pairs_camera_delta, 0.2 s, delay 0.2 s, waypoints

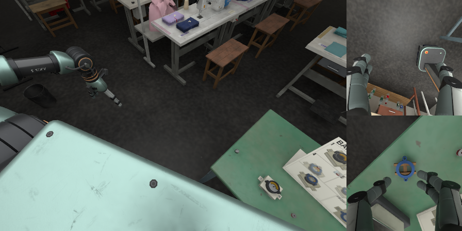R 656 605 567, 0 50 87, -6 -87 49, 51, tips 0 -35 145, 12 33 147, -12 34 147. L -328 -79 713, 0 50 86, 92 34 -20, 126, tips 0 75 145, 12 -74 147, -12 -74 147. Base. Camera 1689, 0 -50 -87

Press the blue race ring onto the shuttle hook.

R: position x=+4 y=+20 z=+36 rotation rx=+0.0 ry=+0.0 rz=-0.2 grip=+1 thumb thumb_x=+0 thumb_y=+0 thumb_z=+0 index index_x=+0 index_y=+0 index_z=+0 middle middle_x=+0 middle_y=+0 middle_z=+0 | L: position x=+0 y=+0 z=+0 | base forward=+0 left=+0 turn_left=+0.0
